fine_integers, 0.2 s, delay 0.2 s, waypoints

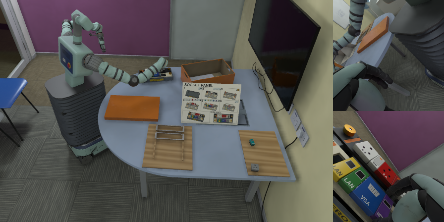R 622 -329 58, 3 0 -100, 49 87 1, 37, tips 13 14 104, 19 64 105, 6 63 105. L 375 222 131, 0 -1 -100, 17 99 0, 54, tips 13 -6 104, 20 -72 106, 5 -73 105. Base. Camera -565 -1855 1419, 47 56 -68, 78 -63 2
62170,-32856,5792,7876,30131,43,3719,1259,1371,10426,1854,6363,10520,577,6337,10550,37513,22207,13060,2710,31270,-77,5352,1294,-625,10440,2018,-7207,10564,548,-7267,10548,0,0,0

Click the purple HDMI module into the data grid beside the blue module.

62180,-32880,4871,7896,30272,89,2269,1788,5772,8438,1702,3981,9835,477,3937,9550,37716,22106,13028,2709,31286,-62,5395,1296,-566,10430,2013,-7188,10564,566,-7290,10544,3,4,1
